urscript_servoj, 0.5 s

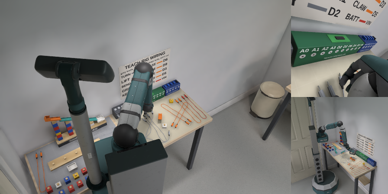R joints 34 64 108 -28 16, 505 -269 59, 9 14 -99, 69 -72 -4, 14, tips 17 27 107, 18 67 107, 7 44 74. Torso joints 796. Base. Camera -613 160 1449, 66 -24 -71, -34 -94 1
servoj([0.5881, 1.1237, 1.8863, -0.4944, 0.2789])
rq_move(219)
set_thumb([0.017, 0.027, 0.107])
set_index([0.018, 0.067, 0.107])
set_middle([0.007, 0.044, 0.074])
set_torso([0.796])
set_base([0.000, 0.000, 0.0000])

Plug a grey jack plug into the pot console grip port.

servoj([0.6109, 1.1705, 1.8591, -0.5477, 0.2042])
rq_move(220)
set_index([0.018, 0.066, 0.107])
set_base([0.000, 0.000, 0.0001])
